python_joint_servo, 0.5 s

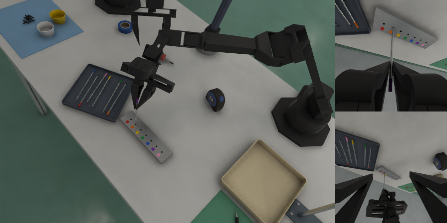R joints 63 2 106 -17 40 28, 307 -72 170, 41 40 -82, -70 71 -1, 66. L joints 56 43 51 -39 73 77, 494 47 129, 63 15 -76, -23 97 0, 4. Camera 785 295 713, -48 -25 -84, -63 77 14
right.servo_j([1.097, 0.032, 1.843, -0.292, 0.698, 0.482])
right.gripper.move(0.066)
left.servo_j([0.977, 0.749, 0.897, -0.681, 1.281, 1.343])
left.gripper.move(0.004)

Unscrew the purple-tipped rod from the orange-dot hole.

left.servo_j([0.890, 0.501, 1.277, -0.479, 0.803, 0.760])
left.gripper.move(0.019)
